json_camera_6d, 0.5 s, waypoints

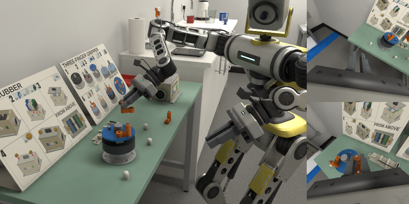R -108 7 1077, -75 65 -10, -43 -36 83, 16. L 153 103 781, -82 54 19, -5 -39 92, 13. Base. Camera 603, 1 -92 -39
{"right": {"position": [-0.108, 0.007, 1.077], "rotation": [-0.503, -0.665, -0.552, -0.428, -0.363, 0.828], "gripper": 0.016}, "left": {"position": [0.153, 0.103, 0.781], "rotation": [-0.566, -0.746, -0.350, -0.048, -0.394, 0.918], "gripper": 0.013}, "base": [0.000, 0.000, 0.000]}

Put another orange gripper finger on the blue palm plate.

{"right": {"position": [-0.140, -0.006, 1.013], "rotation": [-0.292, -0.568, -0.769, -0.849, -0.216, 0.482], "gripper": 0.000}, "left": {"position": [0.153, 0.103, 0.781], "rotation": [-0.567, -0.746, -0.350, -0.048, -0.394, 0.918], "gripper": 0.013}, "base": [0.000, 0.000, 0.000]}
